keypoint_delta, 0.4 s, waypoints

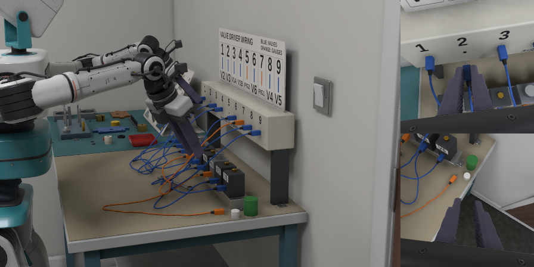R -22 406 1444, 39 86 32, 64 0 -77, 23. L -19 404 2122, 63 75 18, 27 0 -96, 13. Base. Camera 626, 0 24 97, 100 2 0

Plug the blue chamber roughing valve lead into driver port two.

R499500500 L514504503497500514503500490 B500500500
